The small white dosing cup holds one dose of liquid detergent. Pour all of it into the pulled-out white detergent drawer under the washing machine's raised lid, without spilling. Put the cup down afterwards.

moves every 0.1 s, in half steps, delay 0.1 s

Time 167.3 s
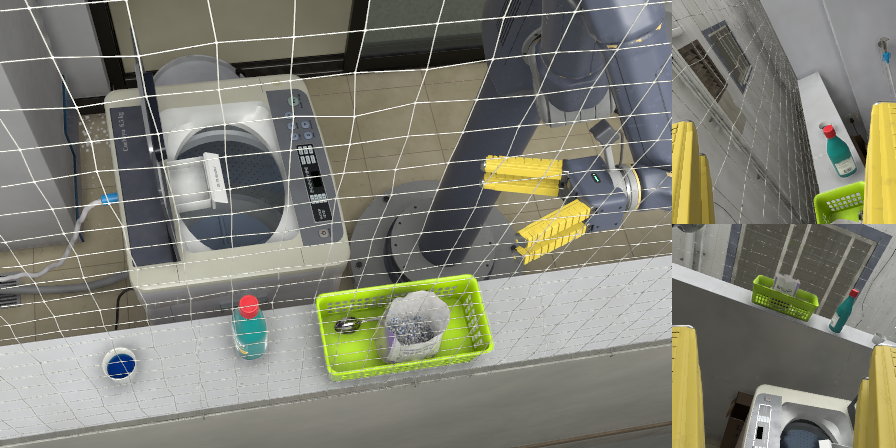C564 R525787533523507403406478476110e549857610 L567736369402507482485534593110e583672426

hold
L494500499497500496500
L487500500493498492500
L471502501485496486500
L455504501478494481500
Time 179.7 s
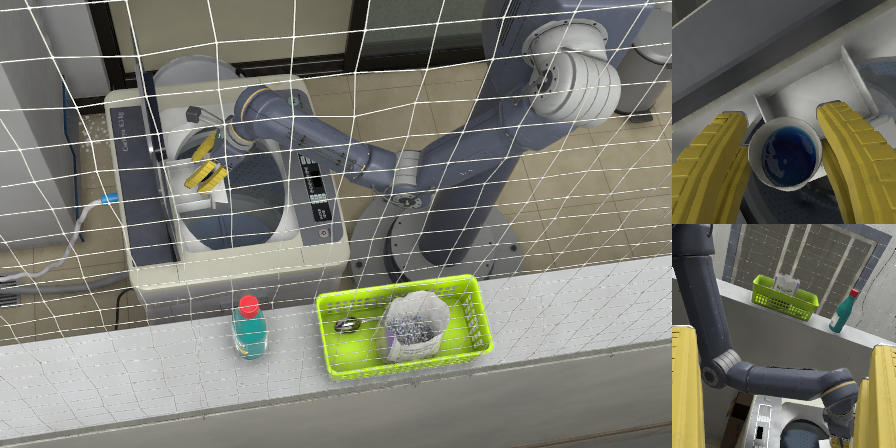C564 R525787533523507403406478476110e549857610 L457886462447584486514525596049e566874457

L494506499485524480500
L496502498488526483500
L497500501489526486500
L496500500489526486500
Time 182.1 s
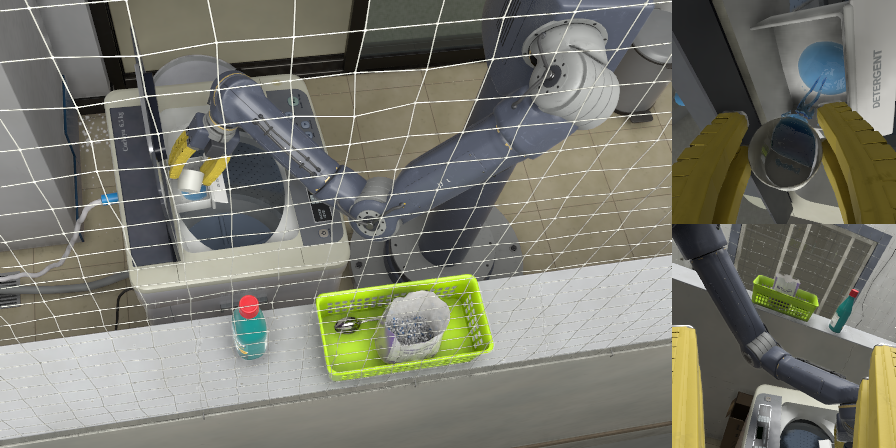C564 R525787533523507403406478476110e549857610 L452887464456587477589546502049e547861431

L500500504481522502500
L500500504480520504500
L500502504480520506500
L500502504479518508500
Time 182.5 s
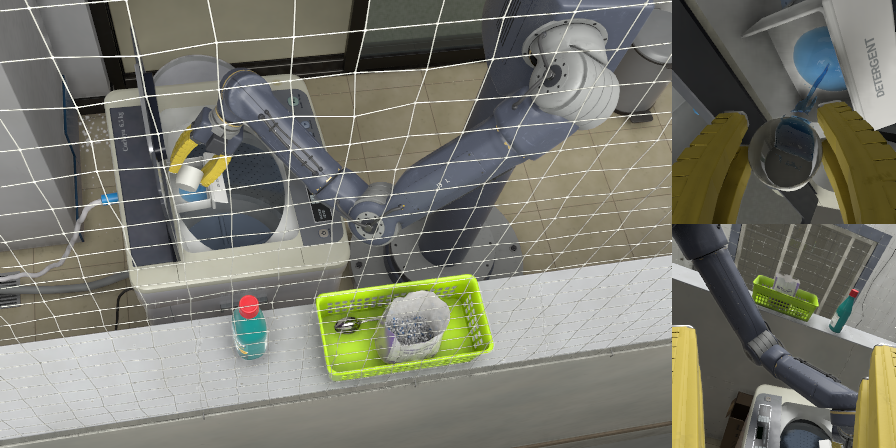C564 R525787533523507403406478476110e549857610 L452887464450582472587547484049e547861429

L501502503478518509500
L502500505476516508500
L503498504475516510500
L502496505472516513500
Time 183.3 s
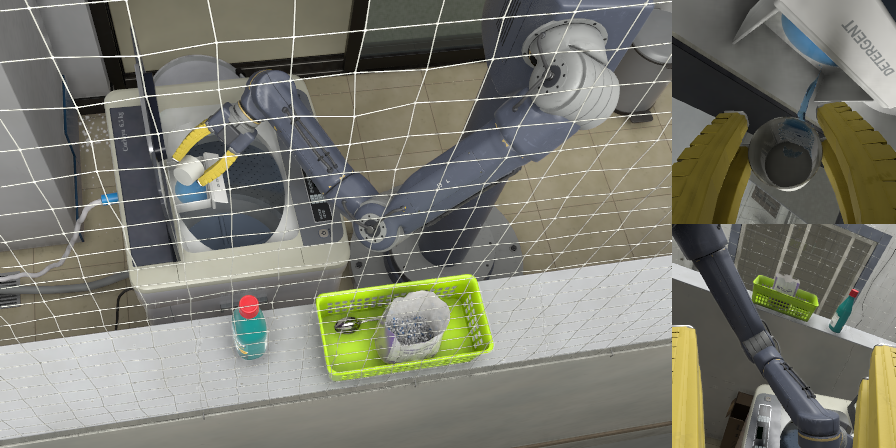C564 R525787533523507403406478476110e549857610 L453886467429556457569545444049e551863426

L503498504474510517500
L503500504478508514500
L504500502484506510500
L501500503489504508500
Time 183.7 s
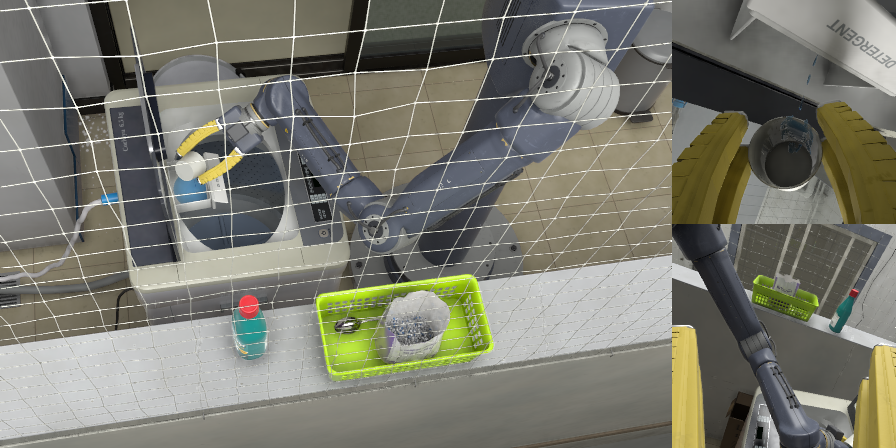C564 R525787533523507403406478476110e549857610 L454886467421542454561542433049e553864426

L500500500
hold
hold
hold
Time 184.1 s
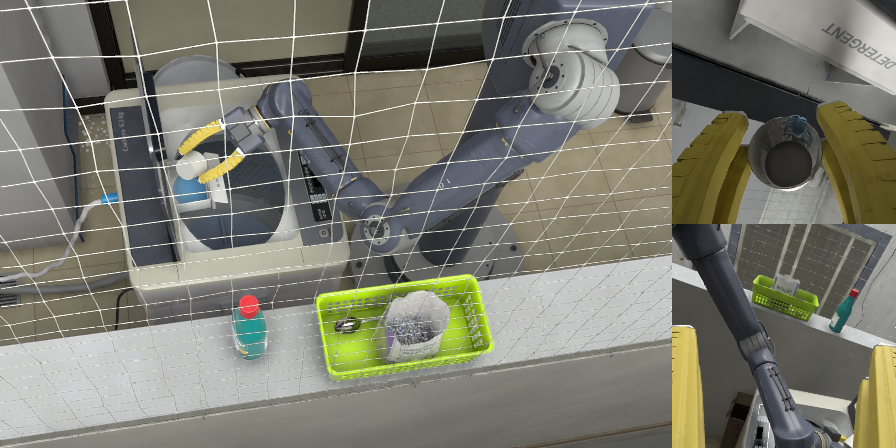C564 R525787533523507403406478476110e549857610 L454886467420538454559542431049e553865426

hold
hold
hold
hold
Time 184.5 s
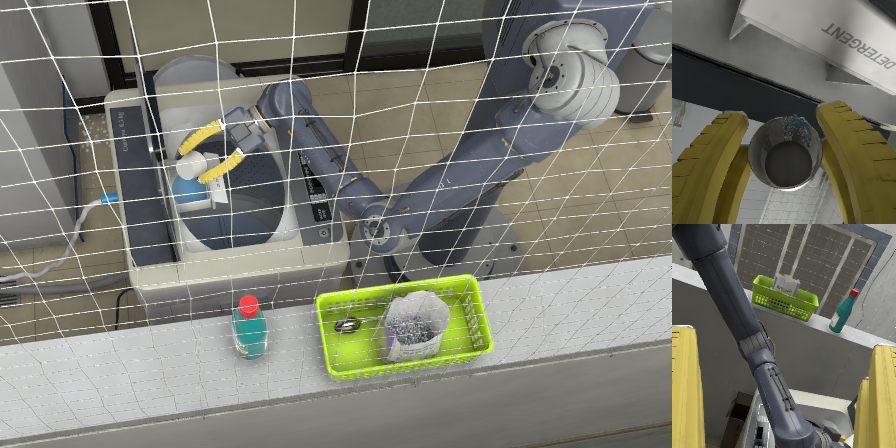C564 R525787533523507403406478476110e549857610 L454886467420538454559542431049e553865426

hold
hold
hold
hold
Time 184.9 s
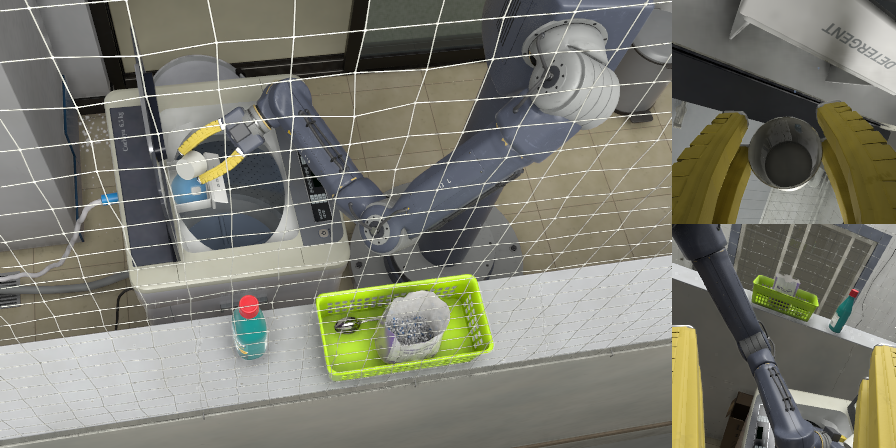C564 R525787533523507403406478476110e549857610 L454886467420538454559542431049e553865426

L500500500502498496500
L498500499505496494500
L498498499512494493500e489492499
L497498496519494489500
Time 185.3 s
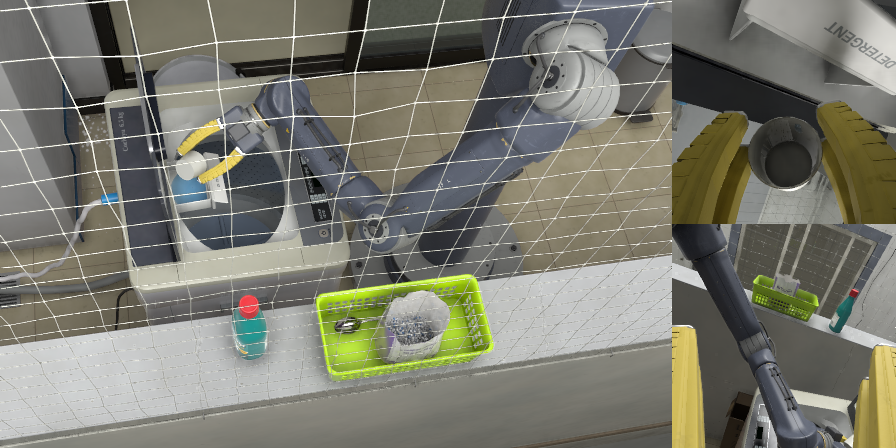C564 R525787533523507403406478476110e549857610 L454886467422542454562542433049e553865426

L496496494525492485500
L498496495528488483500
L497494496531486482500
L495492496533486482500
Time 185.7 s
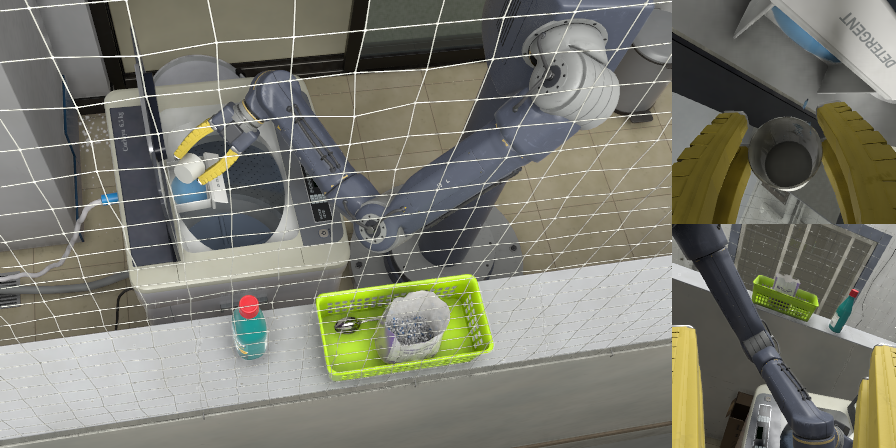C564 R525787533523507403406478476110e549857610 L453885466432560459572546448049e550862427

L496492494532484484500
L499492493531482486500
L498494495532480489500
L500492496532480493500
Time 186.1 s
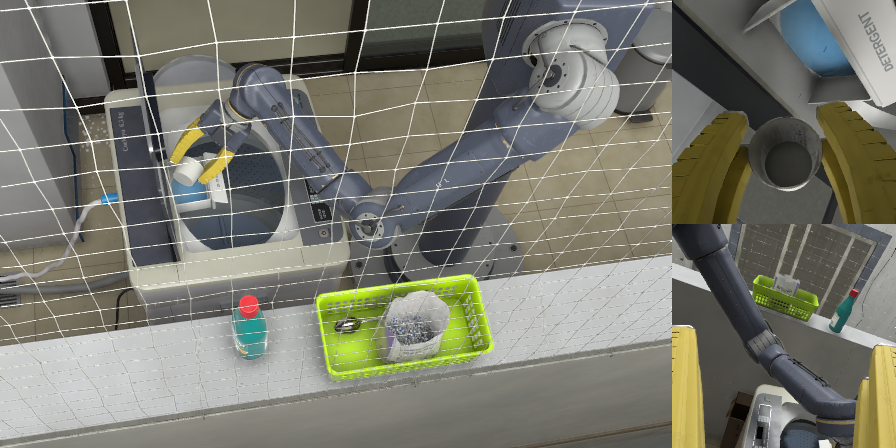C564 R525787533523507403406478476110e549857610 L453883465442574466581548467049e547861427

L502492496530478501500
L504490495527476508500
L506490496524476514500
L506490496523474518500
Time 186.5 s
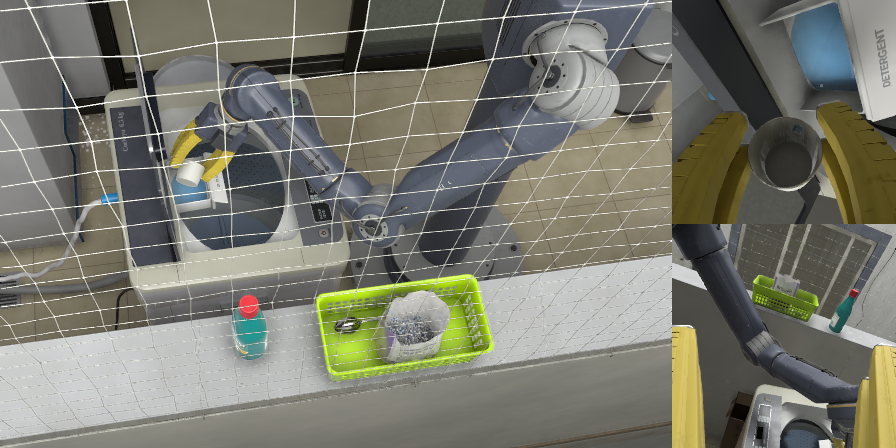C564 R525787533523507403406478476110e549857610 L453881464446580474584554491049e549862429

L508490497522474519500
L510488498520476523500
L512488497519476525500
L514488498517476526500e540528513
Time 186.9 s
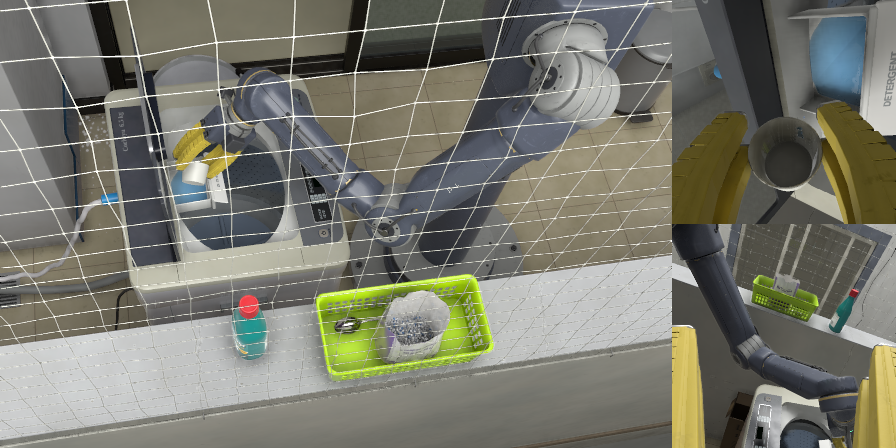C564 R525787533523507403406478476110e549857610 L455879464439575476574565516049e555867432

L514486498516476527500
L516484494515478529500
L519484493515478529500
L520482492513478528500
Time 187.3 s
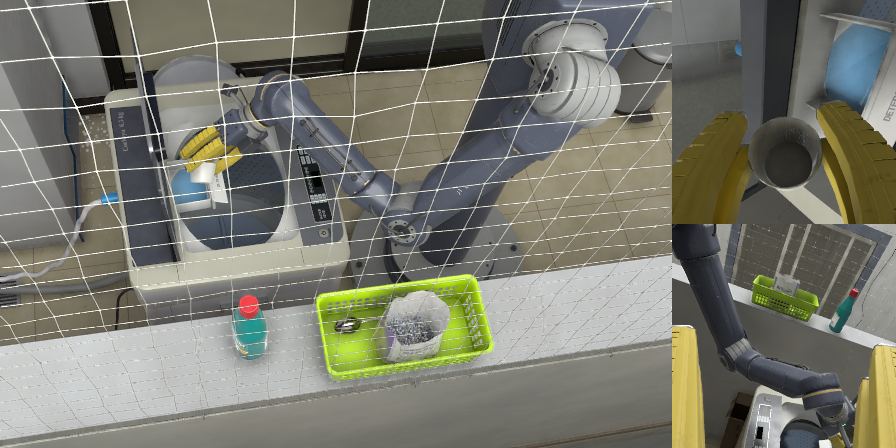C564 R525787533523507403406478476110e549857610 L458876463429565473556575536049e564873436

L523480489512478530500
L525476485512478530500
L527472480512478530500
L528468474512478530500
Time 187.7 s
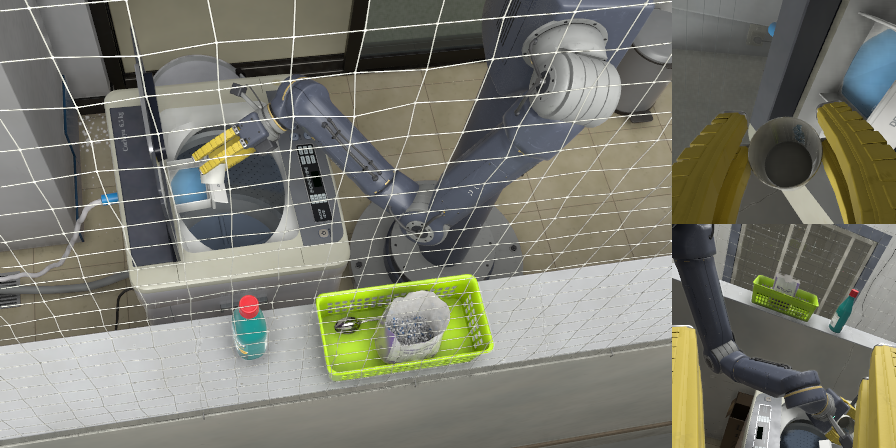C564 R525787533523507403406478476110e549857610 L464870460420550466529580552049e577879439

L530466465514476527500
L529462458517474524500
L522462455520472518500
L519466451522472515500
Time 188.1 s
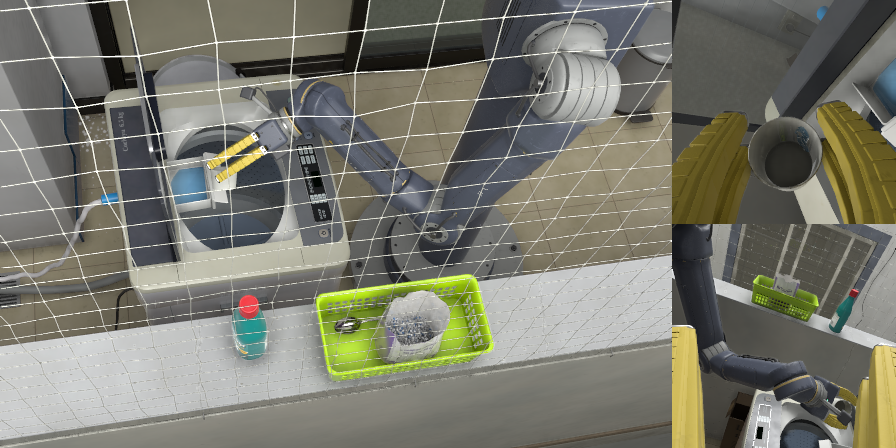C564 R525787533523507403406478476110e549857610 L469864453419542459507577564049e583881441

L513466451523470511500
L512466446523470511500
L508466442522470510500
L505466438521470512500
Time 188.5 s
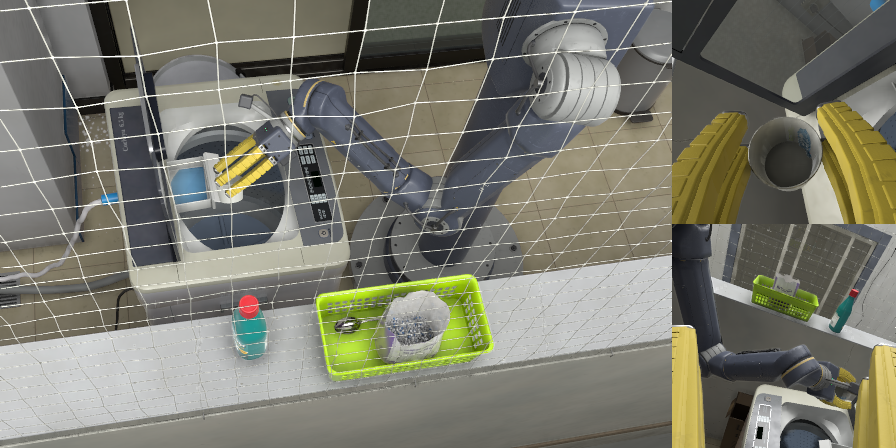C564 R525787533523507403406478476110e549857610 L472856440426543449483563576049e581881446

L500464436521468512500
L497464432521468512500
L493464426519468511500
L491466422518468513500
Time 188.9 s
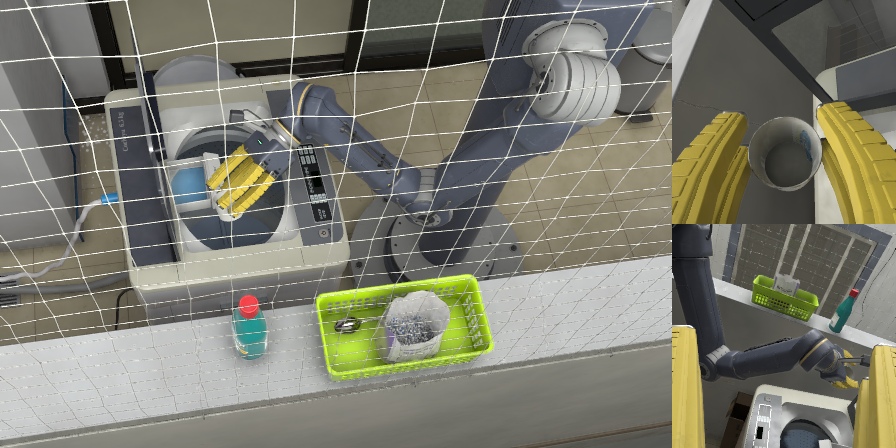C564 R525787533523507403406478476110e549857610 L472848425435545439461548578049e574878449

L486466418517468515500
L482466414517468515500
L476466411517468515500
L471468408517468515500
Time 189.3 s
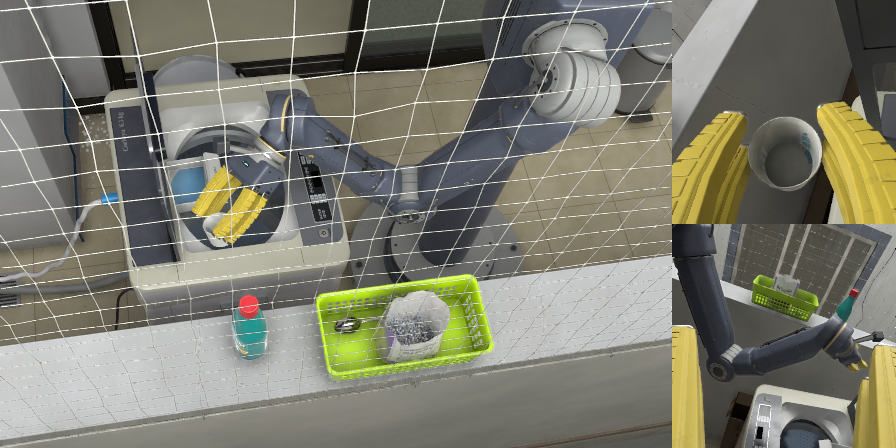C564 R525787533523507403406478476110e549857610 L468841407445548431439533572049e562873447

L467470407515468516500e436460463
L462470404513468515500e437456456
L458472402513468515500e436450454
L454474402514470518500
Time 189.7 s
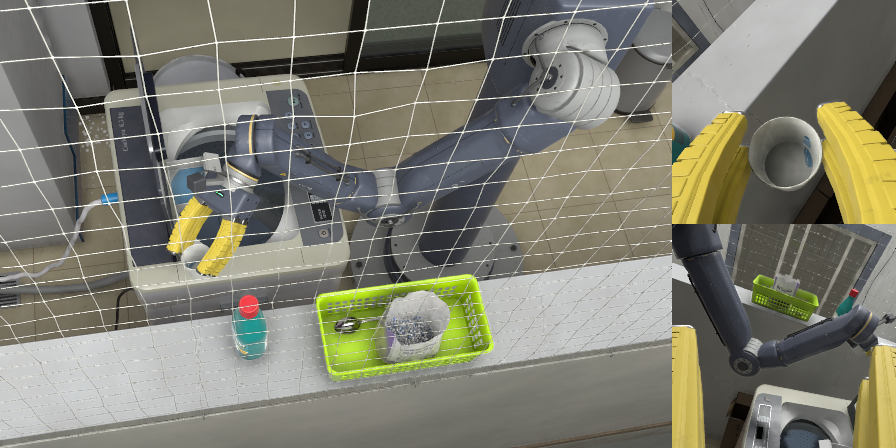C564 R525787533523507403406478476110e549857610 L460835387457550425420518557049e548863439

L451478399514468518500
L448482400512470517500
L446488405508476515500
L445492407506482512500
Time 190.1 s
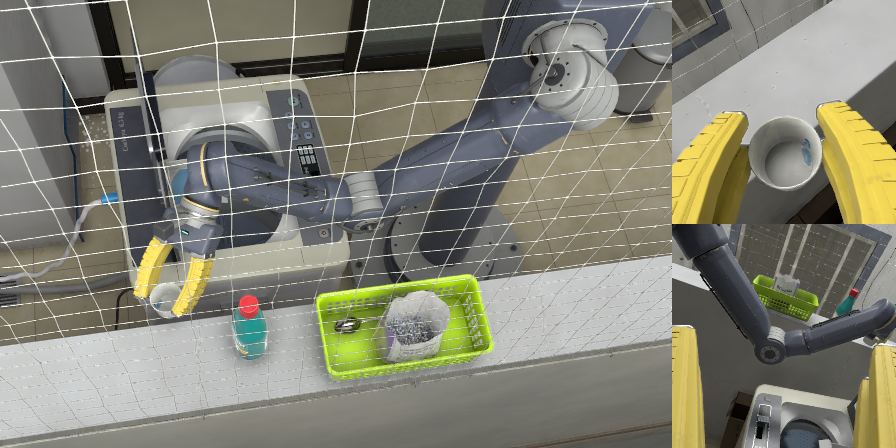C564 R525787533523507403406478476110e549857610 L450831368467552421409505541049e539853431

L444500413504490506500
L448508419
L458516435
L467522453
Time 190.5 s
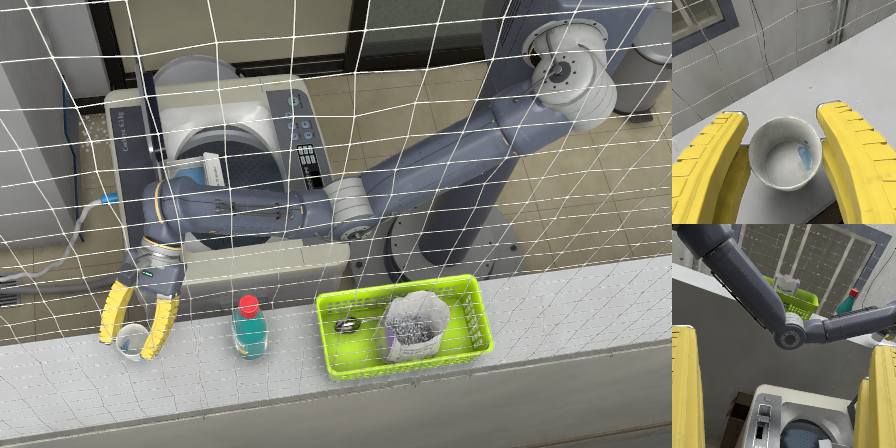C564 R525787533523507403406478476110e549857610 L439832350472553420406501534049e530840421

L477524474
L487526485
L493522492
L497516496
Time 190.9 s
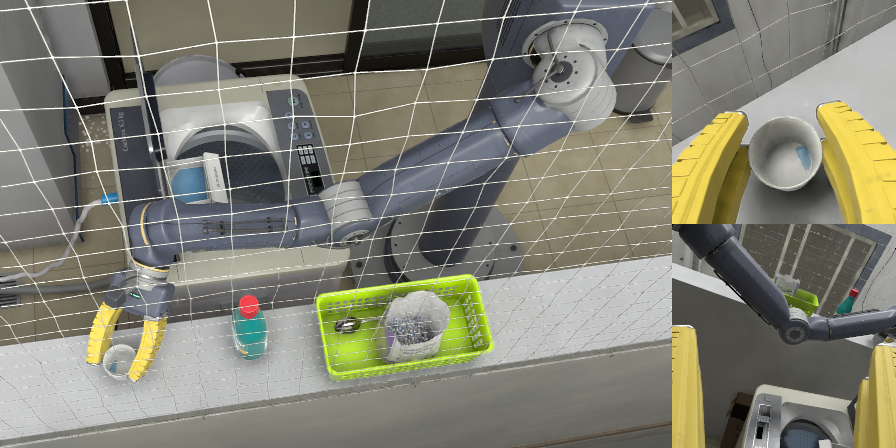C564 R525787533523507403406478476110e549857610 L435837344471553420406500535049e529837416

hold
hold
hold
hold
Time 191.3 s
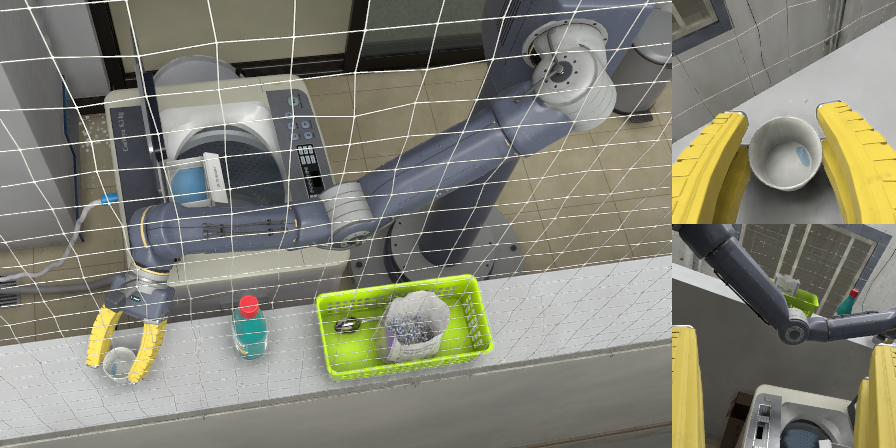C564 R525787533523507403406478476110e549857610 L435838344470553420406500535049e529837416

hold
hold
hold
L500500500500500500533
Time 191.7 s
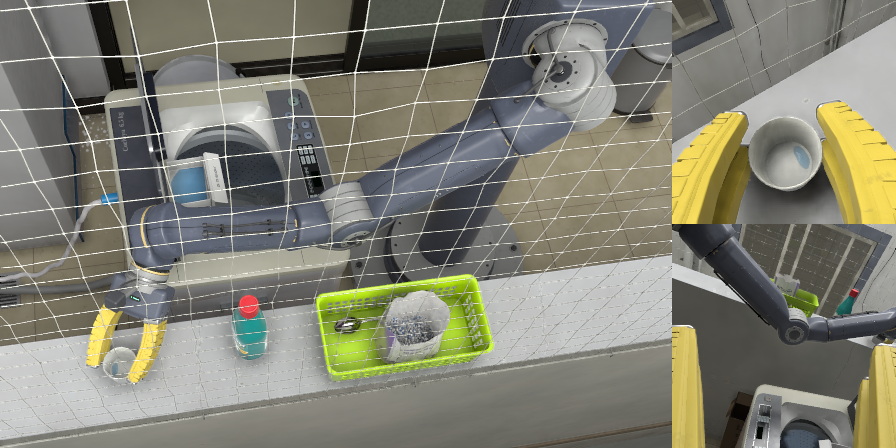C564 R525787533523507403406478476110e549857610 L435838344470553420406500535049e529837416

hold
hold
hold
hold
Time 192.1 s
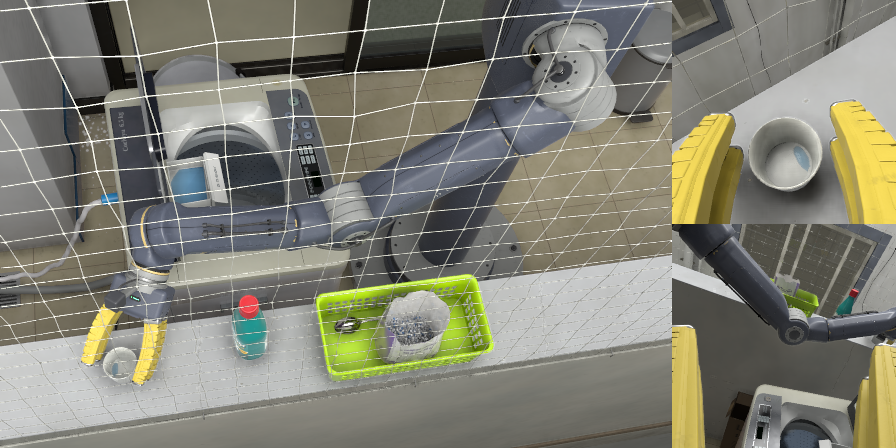C564 R525787533523507403406478476110e549857610 L435838344470553420406500535074e529837416

hold
hold
L502496505
L503490512
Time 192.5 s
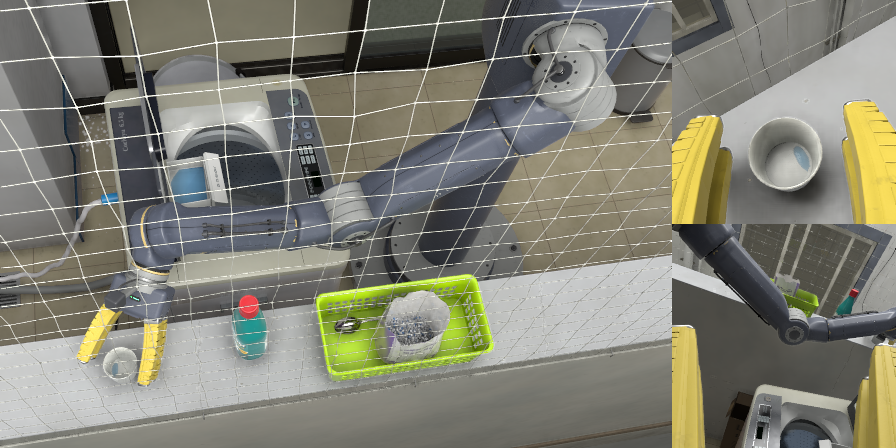C564 R525787533523507403406478476110e549857610 L435838344470553420406500535083e529837416

L508480524e502506505
L511470532
L514456540
L516446545
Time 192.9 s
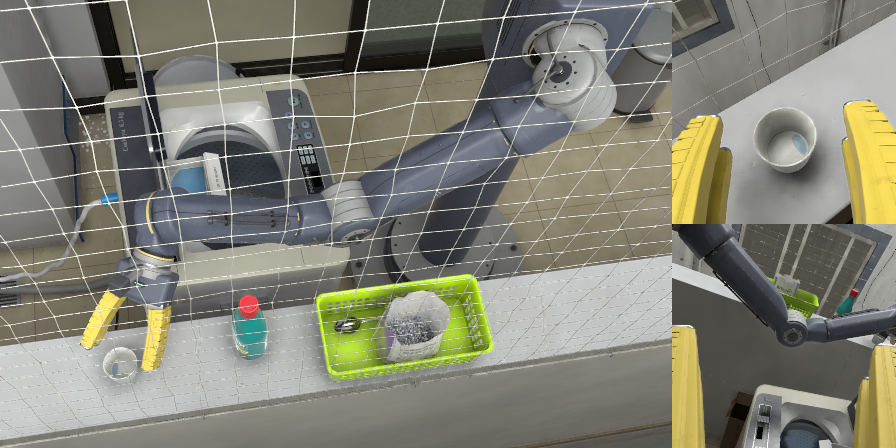C564 R525787533523507403406478476110e549857610 L437833350470553420406500535083e530839418

L516446541
L513450533
L508462521
L504474515
